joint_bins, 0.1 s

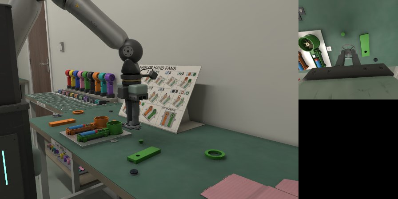R joints 99 22 -32 113 15 48 -49, -223 -369 100, 0 0 -100, -100 0 0, 21. Torso joints 425. Base. Camera -834 82 304, 75 -64 -18, -65 -76 -1

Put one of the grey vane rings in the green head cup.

115 122 128 134 124 127 143 0 128 128 128 128
